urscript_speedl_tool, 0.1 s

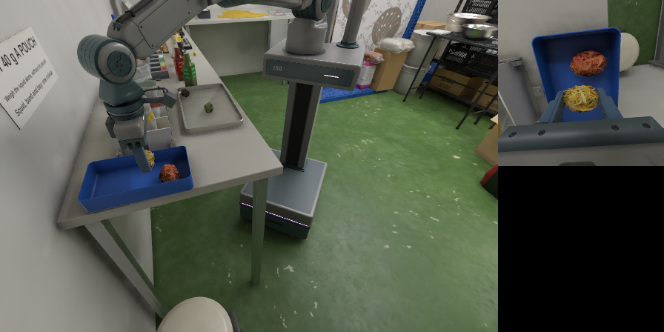R -245 345 416, -1 100 0, 30 0 -96, 52. Base. Camera 1236, 0 66 75, 100 0 0

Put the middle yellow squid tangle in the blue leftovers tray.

speedl(in_tool([-0.006, 0.009, 0.130, -0.01, 0.00, -0.09]), a=5)
rq_move(138)
set_base([0.000, 0.000, 0.00])
